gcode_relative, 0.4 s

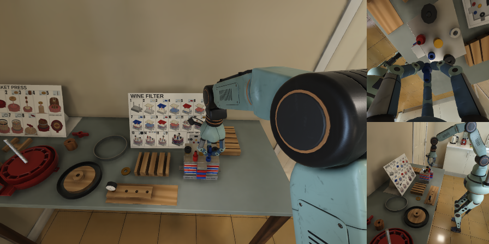R 510 118 1043, -2 0 -100, 51 -86 -1, 16, tips 0 -17 146, 12 7 146, -15 8 146. Base. Head 1 40. Camera 56 212 1567, 77 2 -64, 3 -100 0

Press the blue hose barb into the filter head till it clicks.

G91 G1 X6.9 Y-1.5 Z-7.7 A0.3 B-0.1 C-0.6 S0.9
M100 (thumb) 0.0 -1.1 1.8
M100 (index) 3.1 1.9 2.0
M100 (middle) -2.1 1.8 2.0
